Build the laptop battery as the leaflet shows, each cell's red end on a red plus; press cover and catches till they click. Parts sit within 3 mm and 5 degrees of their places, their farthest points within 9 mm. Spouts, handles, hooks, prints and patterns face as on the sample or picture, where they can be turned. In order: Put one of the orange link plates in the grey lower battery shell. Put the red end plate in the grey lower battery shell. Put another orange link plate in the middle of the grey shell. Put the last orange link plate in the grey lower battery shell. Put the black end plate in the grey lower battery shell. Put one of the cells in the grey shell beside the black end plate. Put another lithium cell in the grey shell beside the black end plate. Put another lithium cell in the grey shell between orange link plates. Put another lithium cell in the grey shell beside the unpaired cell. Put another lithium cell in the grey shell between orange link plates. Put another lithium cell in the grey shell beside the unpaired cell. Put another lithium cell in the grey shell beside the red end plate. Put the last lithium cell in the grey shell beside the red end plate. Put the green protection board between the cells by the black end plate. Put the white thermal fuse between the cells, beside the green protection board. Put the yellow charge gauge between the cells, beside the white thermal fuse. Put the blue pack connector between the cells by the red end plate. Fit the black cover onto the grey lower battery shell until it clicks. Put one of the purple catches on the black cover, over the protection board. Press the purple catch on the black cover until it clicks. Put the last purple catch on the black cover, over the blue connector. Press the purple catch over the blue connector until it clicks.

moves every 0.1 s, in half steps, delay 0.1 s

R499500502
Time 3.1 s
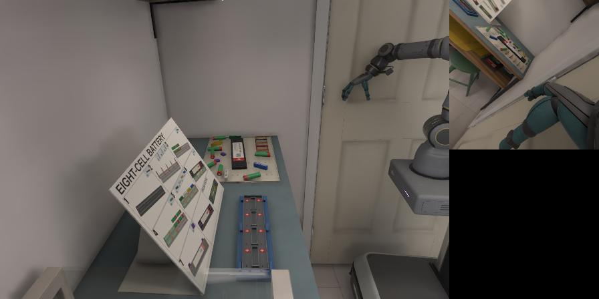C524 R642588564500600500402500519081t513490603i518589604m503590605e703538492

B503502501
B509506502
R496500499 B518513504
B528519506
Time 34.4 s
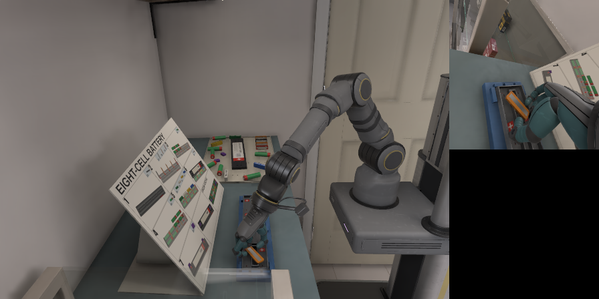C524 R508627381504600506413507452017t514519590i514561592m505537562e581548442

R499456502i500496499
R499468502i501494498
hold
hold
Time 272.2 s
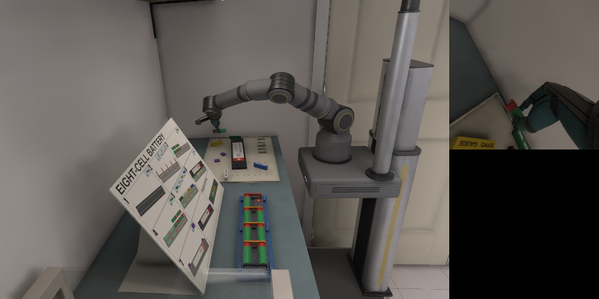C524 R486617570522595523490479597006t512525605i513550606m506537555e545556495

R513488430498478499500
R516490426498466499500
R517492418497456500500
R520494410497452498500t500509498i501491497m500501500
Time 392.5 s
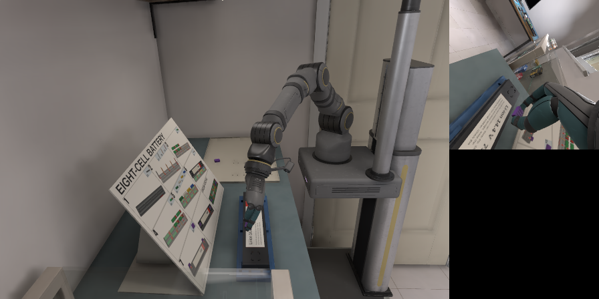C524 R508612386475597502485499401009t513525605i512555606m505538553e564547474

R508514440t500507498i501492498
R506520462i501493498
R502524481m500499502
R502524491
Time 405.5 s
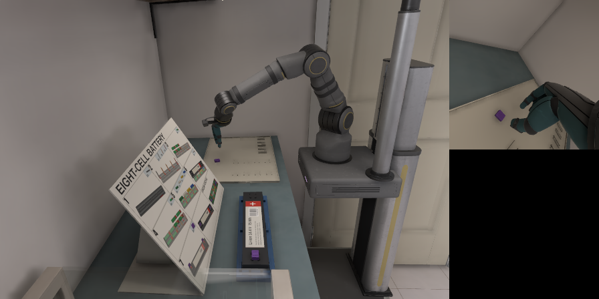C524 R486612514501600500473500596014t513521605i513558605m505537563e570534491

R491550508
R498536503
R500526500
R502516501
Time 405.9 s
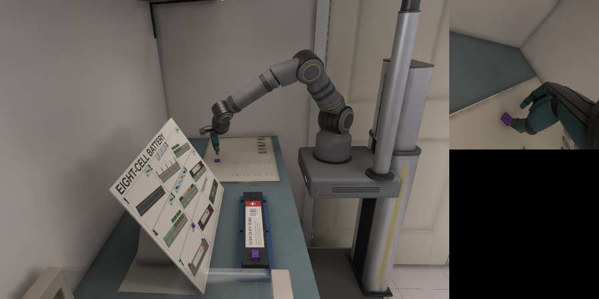C524 R485620515500600500476500597014t513521605i513558605m505537563e564538489

R499510502
R499506502
hold
hold
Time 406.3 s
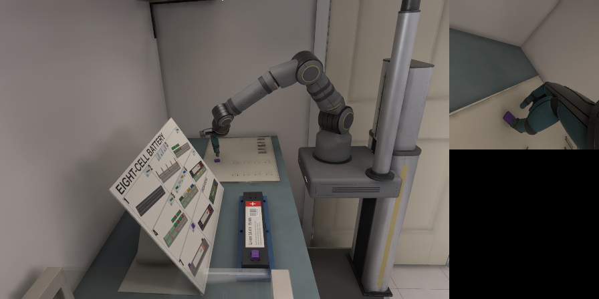C524 R485622515500600500476500597014t513521605i513558605m505537563e564539488

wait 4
R500506500
R500514500
R500522500
R500526500
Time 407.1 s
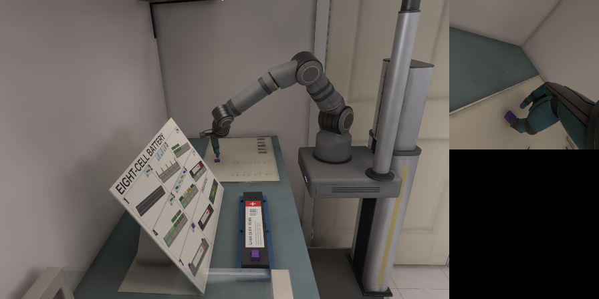C524 R485623515500600500476500597014t513521605i513558605m505537563e563540488

R499528502
R500526503
R500520503
R500514503
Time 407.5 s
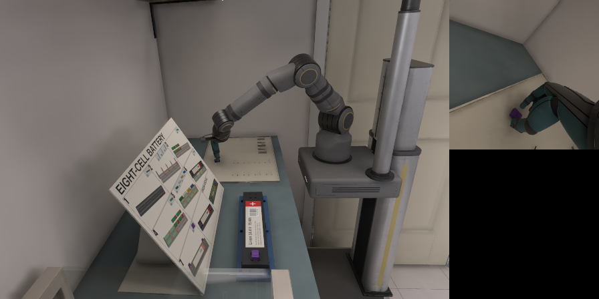C524 R485628515500600500476500597014t513521605i513558605m505537563e562541487

hold
hold
R500500500
R500500500
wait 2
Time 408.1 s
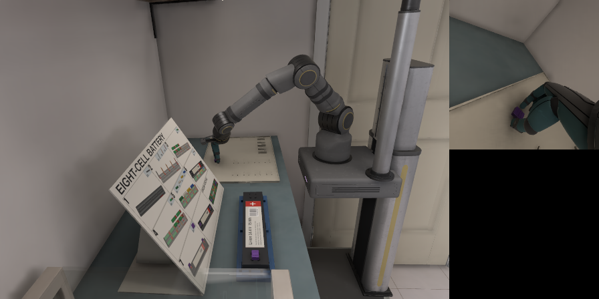C524 R485629515500600500476500597014t513521605i513558605m505537563e561542487

Rt500506500i500496500
R500502503
Rt500506500i500496500
Rt500506500i500495500
Rt500506499
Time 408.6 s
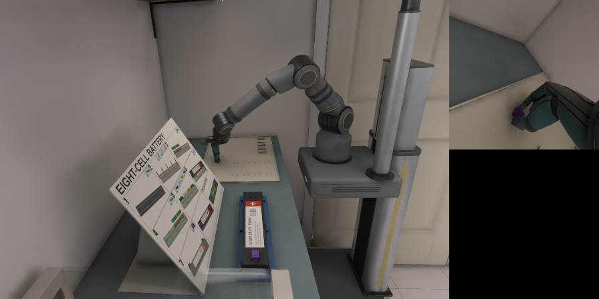C524 R485629515500600500476500597008t513525605i513554605m505537563e561542486

Rt500507499i500495500
Rt500505498i500497499m500500499
R499500502t500508497i501493497m500500498
R499492502t501512496i502489496m500500497
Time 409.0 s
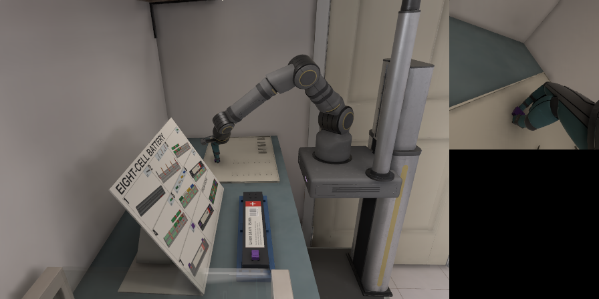C524 R485629515500600500476500597004t513527605i513553606m505537563e561542487

R499482502
R500468500m500500497
R500456500
R500454500m500500497
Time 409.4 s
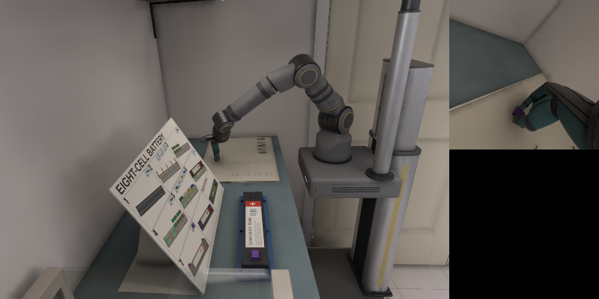C524 R485627515500600500476500597003t513528604i513552605m505537560e562541487

R500456503
R500470503
Rm500500497
hold
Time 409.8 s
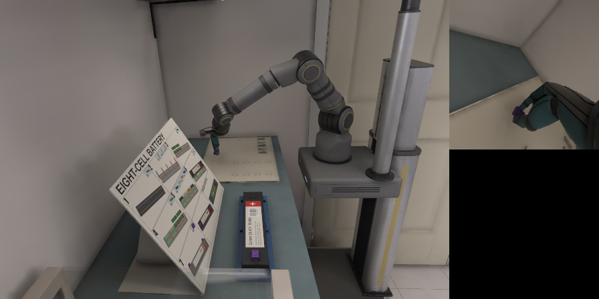C524 R485620515500600500476500597003t513528604i513552605m506537557e564539489

hold
Rm500500498
hold
R502494494
R507486480500498500500
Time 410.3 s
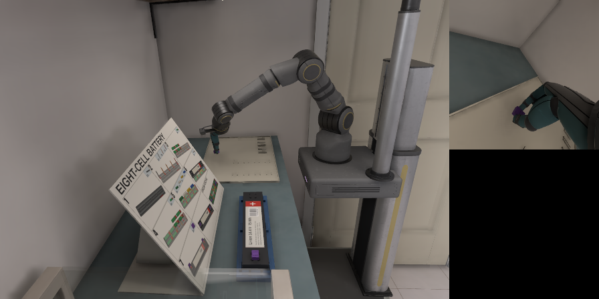C524 R485619515500600500476500597003t513528604i513552605m506537554e564538489

R515476461500490500500
R522468441500480500500
R527466428500468500500
R532472419500460500500
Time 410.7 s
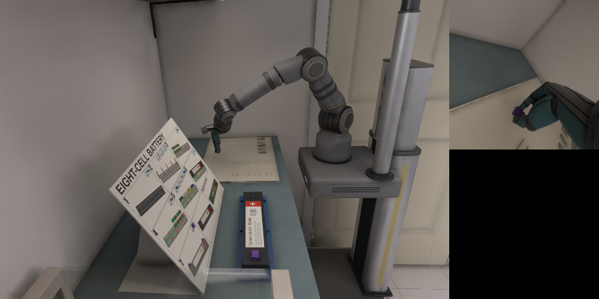C524 R487616509500600501471499596003t513528604i513552605m506537553e568536488

R534478413500456500500
R534486408500454500500
R534490408500452500500
R534494408500452500500
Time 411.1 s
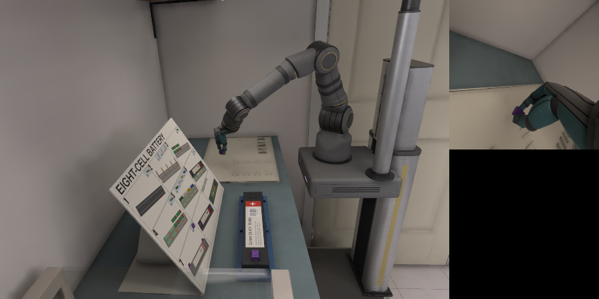C524 R492612495499600501450499586003t513528604i513552605m506537553e577531490

R534498408500452500500
R534500408500452500500
R536500407500452500500
R534498408500452500500
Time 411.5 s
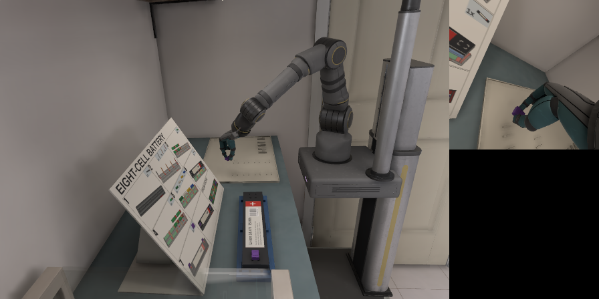C524 R498612480499600501428499569003t513528604i513552605m506537553e583529492

R536498407500452500500
R534498408500454500500
R534500408500454500500
R534500408500452500500
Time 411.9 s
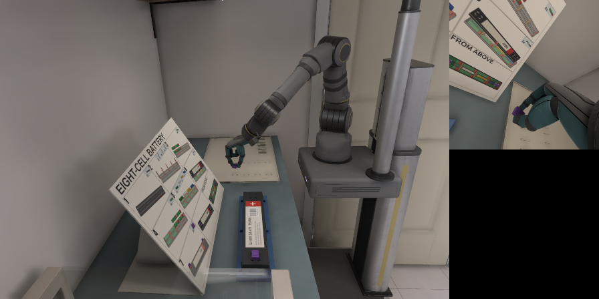C524 R504612464498600501412498547003t513528604i513552605m506537553e586528493

R534500408500452500500
R534500408500454500500
R534504413499462502500
R530506420499472502500
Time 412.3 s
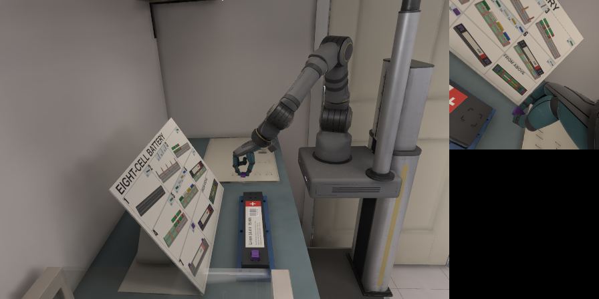C524 R509612449498600501402498522003t513528604i513552605m506537553e587528492

R526512437500482500500
R517518455
R509522474
R503524490
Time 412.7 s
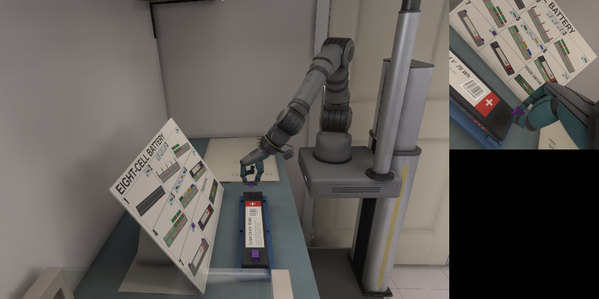C524 R514614437497600501400497509003t513528604i513552605m506537553e587529488

R501522498
R500520500
R499514502
R499510502
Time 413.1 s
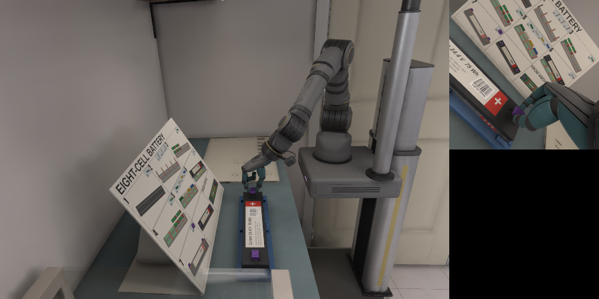C524 R515617435498600501400497509003t513528604i513552605m506537553e586530486

hold
hold
hold
hold
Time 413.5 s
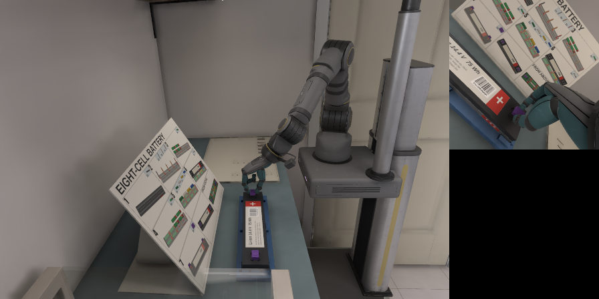C524 R514619435498600501400498509003t513528604i513552605m506537553e586530485

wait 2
R500500503497500500500
R500502503496500499500
R500504503t502510497m500501499
R500506503
R499506502
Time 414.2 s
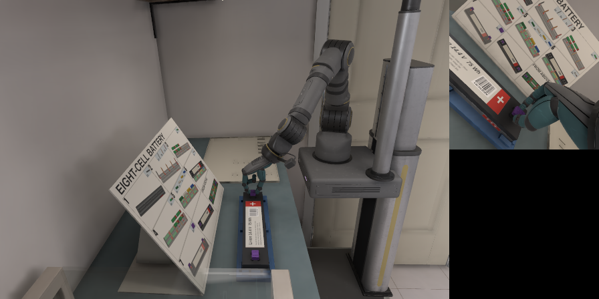C524 R515619435498600499400498509004t513528604i513552605m506537553e586530485

R499506502
hold
hold
hold
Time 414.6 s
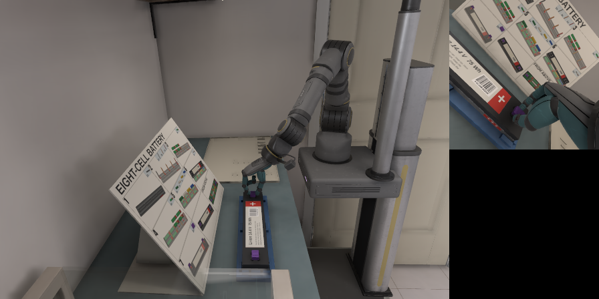C524 R515620435498600499400498509004t513528605i513552605m506538552e586531485

R499500502t501508498i501492498
R499502502t500503499i500497499
Rt500499500i500501500
Rt500499500i500501500
Rt500498500i500502500
Rt500498500i500502500
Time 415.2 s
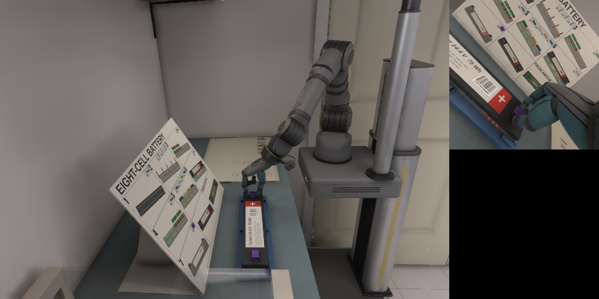C524 R515621435498600499400498509007t513526605i513554605m506538552e586531485

Rt500494500i500505500m500500501
Rt500493500m500499505
Rt500492500i500502500
Rm500500505
Rm500500505
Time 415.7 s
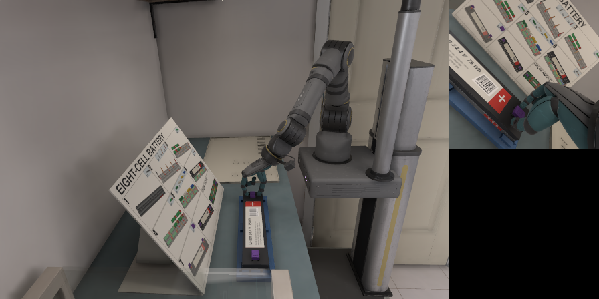C524 R515621435498600499400498509014t513521604i513558605m506537556e586531484

Rm500500502
R500496503t499499500m500500502
R500490503m500500502
R500484503t500501500
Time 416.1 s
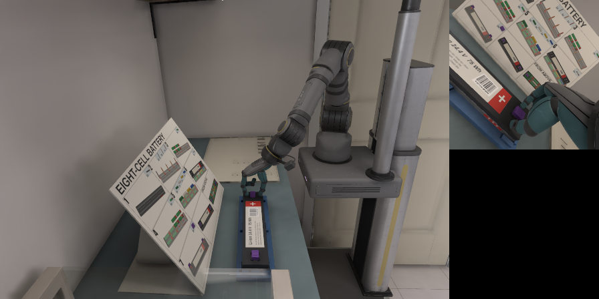C524 R515621435498600499400498509017t513518604i513558605m506537560e586531485

R500480503t500502500
R503482502m499500501
R506486502t500502500
R512490501
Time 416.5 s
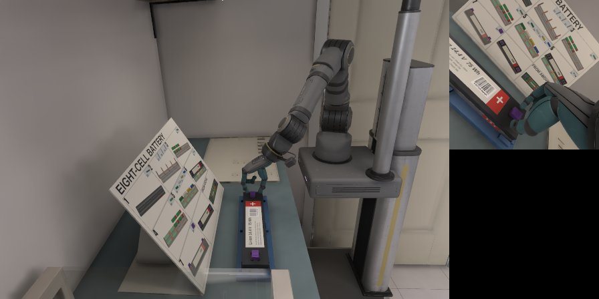C524 R515618435498600499400498509015t513519604i513558605m506537562e586530486

R519496502
R519500502
R517504500
R512508501
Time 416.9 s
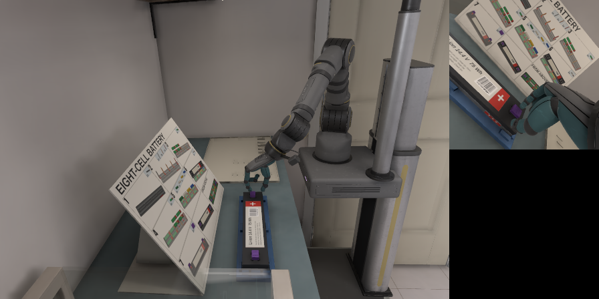C524 R518617435498600499400498509014t513520604i513558605m505537562e588529487

R506510502
R502512501
R500516503
R500522503
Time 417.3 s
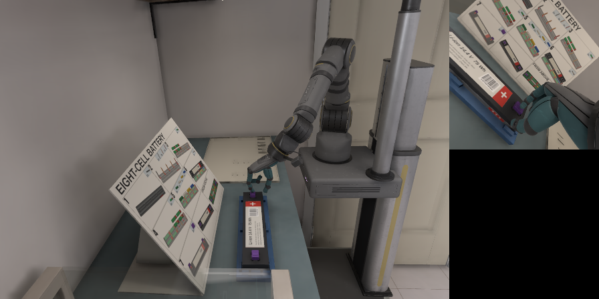C524 R519618435498600499400498509014t513520604i513558605m505537562e588529487

R500526503i500501500
R500530503
R500530503
hold
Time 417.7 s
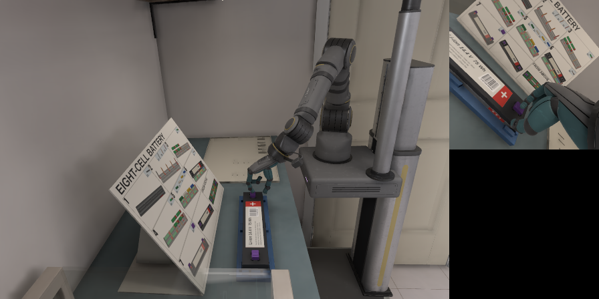C524 R519619435496600498400496509014t513520604i513557604m505537562e588529487

Ri500502502
R502524501
R502516501i499503503
R502506501
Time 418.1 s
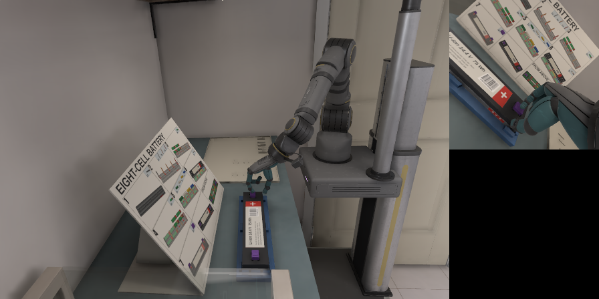C524 R519619435495600498400496509014t513520604i513557604m505537562e588529486

R500498503
R500492503i500504501
R500488503
R498488503
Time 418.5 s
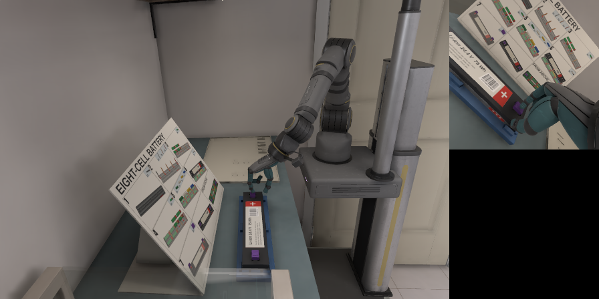C524 R519618435497600499400497509015t513520604i512559606m505537562e588529487

R499490502i500499499
Ri500498499
hold
hold
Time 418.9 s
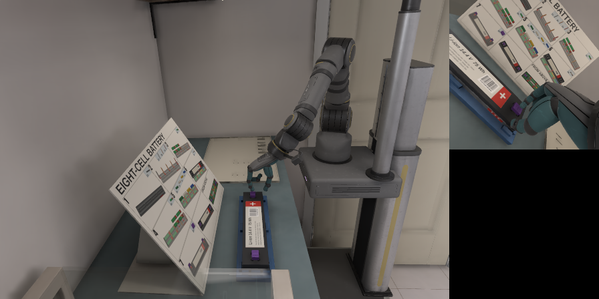C524 R519617435498600499400498509015t513520604i513558606m505537562e588529488

R499484502t500498500i500502500
R500468503t500492500i500508500
R502444507t500487500i500513500
R509430512t500483500i500517500
R525422524t500481500i500518500
